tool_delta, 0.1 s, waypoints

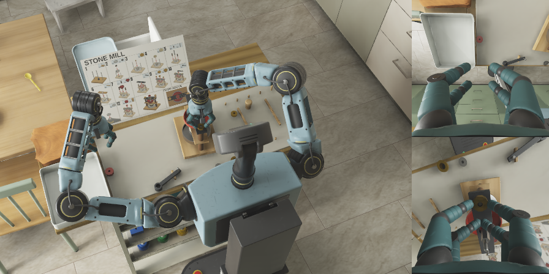R -13 1454 1031, 0 100 0, -99 0 -13, 21, tips 19 -19 130, 19 18 131, -19 6 127, -19 -6 127. L -347 1349 868, 1 100 0, 93 -1 37, 31, tips 19 23 131, 19 -24 131, -19 -24 131, -19 24 131. Base. Camera 1649, 0 83 55, 100 -1 0

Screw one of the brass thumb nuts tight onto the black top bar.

R500502499500500488486t500503500i500495499m500499500r500501500 L500500500500500500501t500500500i500500500m500500500r500500500 B500500500
